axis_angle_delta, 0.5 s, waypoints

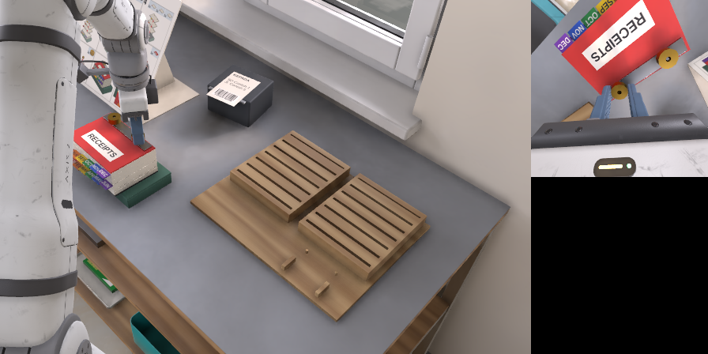R 540 324 119, 0 0 -100, 67 74 0, 25. Camera -30 -309 826, 62 36 -70, 56 -83 6

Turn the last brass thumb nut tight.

position: 0.0 0.0 0.1; rotation: 0.00 0.00 -1.00 60.8; gripper: 2.1
